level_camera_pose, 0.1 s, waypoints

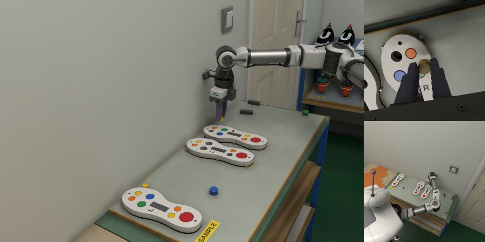R 114 538 1127, -8 100 5, 55 0 84, 18. Base. Camera 623, -2 44 90, 100 5 0
R529634532492600505555500584018 B500500500

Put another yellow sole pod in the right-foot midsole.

R521637526492600505555500584010
